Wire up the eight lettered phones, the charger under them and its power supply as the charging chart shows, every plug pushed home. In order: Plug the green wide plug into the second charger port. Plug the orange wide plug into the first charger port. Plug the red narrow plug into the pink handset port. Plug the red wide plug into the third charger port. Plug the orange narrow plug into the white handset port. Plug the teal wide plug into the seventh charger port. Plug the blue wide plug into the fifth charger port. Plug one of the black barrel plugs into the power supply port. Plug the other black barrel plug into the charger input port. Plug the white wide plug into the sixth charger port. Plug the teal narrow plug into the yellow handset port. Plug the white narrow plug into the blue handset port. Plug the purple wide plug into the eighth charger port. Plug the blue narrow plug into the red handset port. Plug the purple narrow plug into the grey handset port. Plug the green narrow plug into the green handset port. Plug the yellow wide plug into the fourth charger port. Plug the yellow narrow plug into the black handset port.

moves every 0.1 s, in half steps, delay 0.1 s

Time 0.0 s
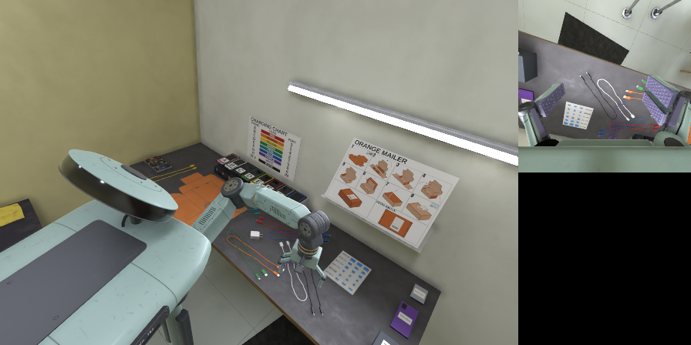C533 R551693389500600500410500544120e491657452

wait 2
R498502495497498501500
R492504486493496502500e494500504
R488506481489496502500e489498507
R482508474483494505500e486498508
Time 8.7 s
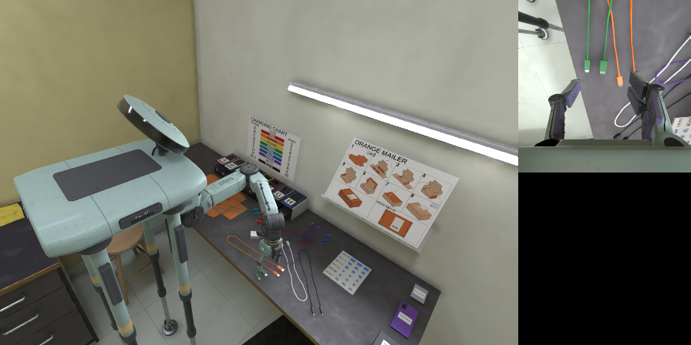C533 R529741439500600500578500563069e504684525

R500510500500500500460
R500504500500500500468
hold
hold
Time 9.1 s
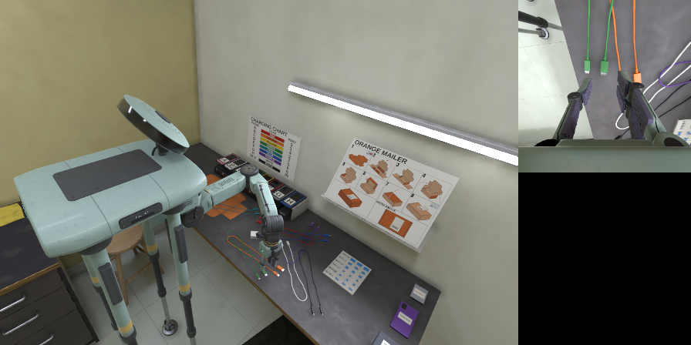C533 R529743438500600500578500563032e504685525

R500500500
hold
R499502502500500500496
R495510507500504500500e493498506
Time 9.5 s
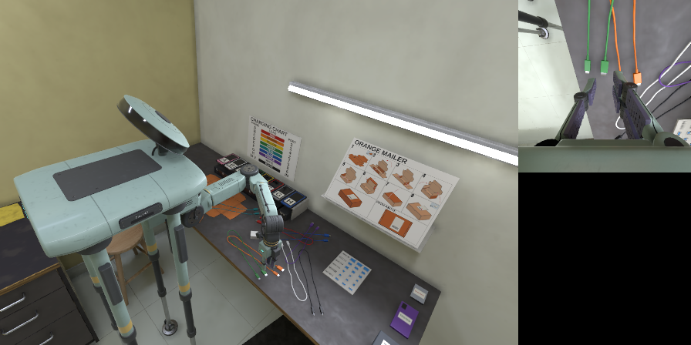C533 R529743439500600500578500563024e503685525

R488522515500506500500
R484534522500510500500
R481542523500512500500
R486540516500508500500
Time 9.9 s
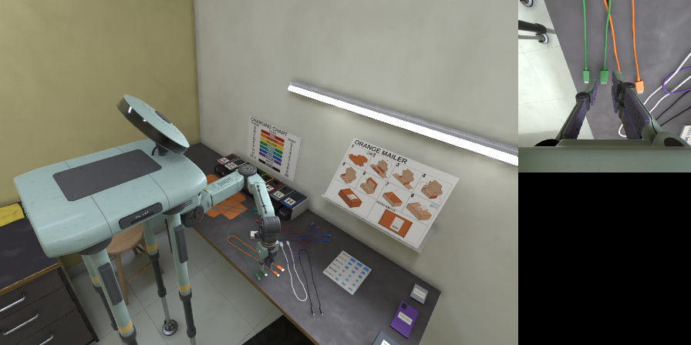C533 R526750443500600500582500557024e500688529

R492534510500504500500
R499526504
R499520502
R500510500
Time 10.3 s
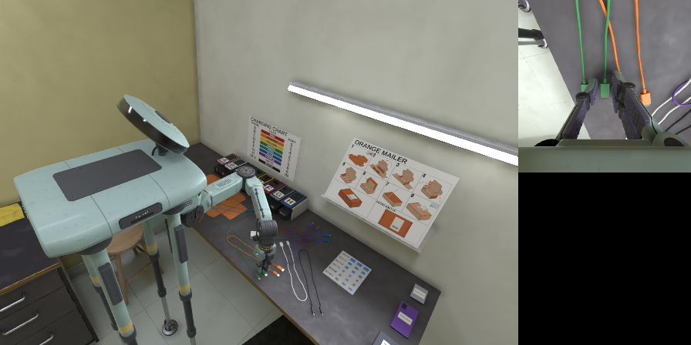C533 R525756444500600500583500556024e499691530

hold
hold
R500502500500500500476
hold
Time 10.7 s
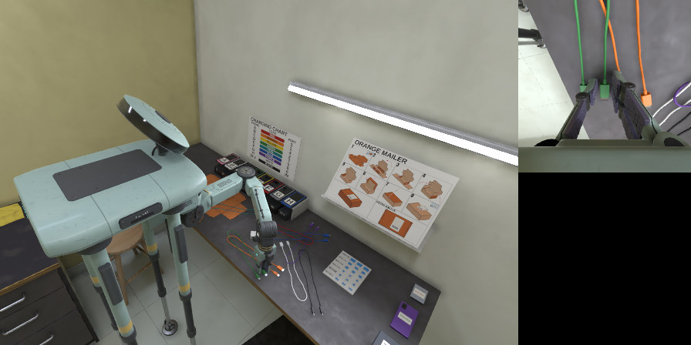C533 R525756444500600500583500556022e499691530

hold
hold
hold
hold
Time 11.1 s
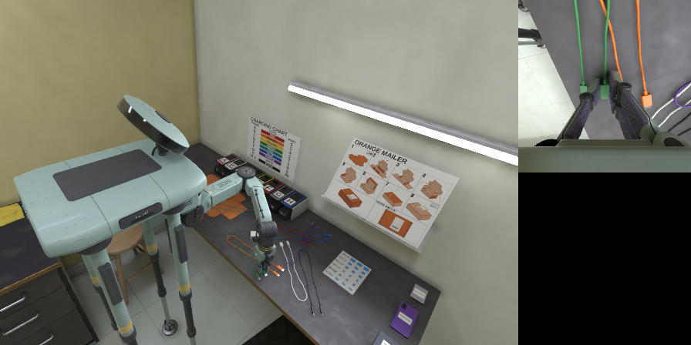C533 R525756444500600500583500556015e499692530

hold
hold
R500486500
R499470504e497478503
R491450520500498500500
